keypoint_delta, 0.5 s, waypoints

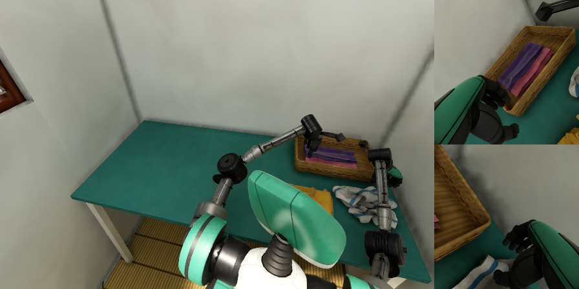R 699 769 658, 0 100 0, 98 0 17, 45, tips 15 17 125, 21 77 125, 4 77 125, -13 77 122, -27 79 109. L 398 647 735, 0 100 0, -59 0 -81, 39, tips 15 -20 124, 21 -74 125, 4 -74 125, -12 -75 122, -28 -77 109. Base. Camera 1651, -2 62 78, 100 4 0

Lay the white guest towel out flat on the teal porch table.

R495552499504499500495499495t500500500i500500500m500500500r500500500l500500500 L500500500t500499500i500500500m500500500r500501500l500500500 B500500500
